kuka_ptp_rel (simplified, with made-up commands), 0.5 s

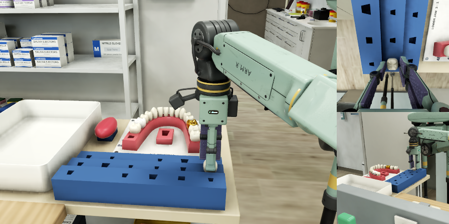R joints -64 104 61 135 59 99 -62, 511 -40 65, 0 0 -100, -26 -97 0, 32. Torso joints 619. Base. Camera 684 502 402, -14 -91 -38, -99 16 -1

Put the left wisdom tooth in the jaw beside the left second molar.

PTP_REL {A1 0.53, A2 0.01, A3 0.54, A4 0.33, A5 0.37, A6 -0.43, A7 -0.08}
